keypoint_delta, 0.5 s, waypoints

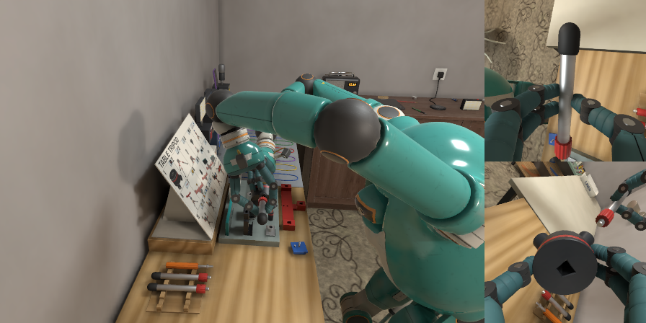R 64 492 741, -8 39 -92, -52 -80 -30, 56, tips 0 -38 145, 12 35 146, -12 35 146. L 48 422 579, 37 85 -37, -93 37 -6, 9, tips 0 14 144, 12 -12 146, -12 -12 146. Base. Camera 747, 1 47 88, 100 -1 0

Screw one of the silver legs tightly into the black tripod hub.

R500500500492487496508511505t500538486i500469490m500468490 L503513529508496500492503498t500467479i500527486m500526486
